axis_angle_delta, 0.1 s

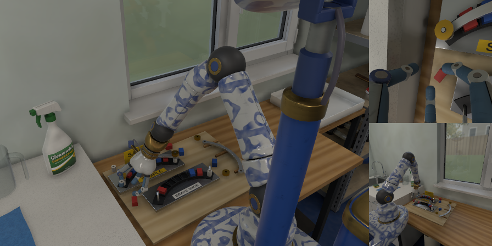R 513 170 88, 18 43 -88, -35 -81 -47, 46, tips 0 -31 146, 26 15 146, -27 15 146. Base. Camera -281 491 905, 69 -47 -55, -56 -83 1

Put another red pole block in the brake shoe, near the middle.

position: 0.1 0.0 -0.1; rotation: 0.73 -0.67 0.14 0.4; gripper: 4.5; thumb: 0.0 0.0 0.0; index: 0.0 0.0 0.0; middle: 0.0 0.0 0.0
base: 0.0 0.0 0.0
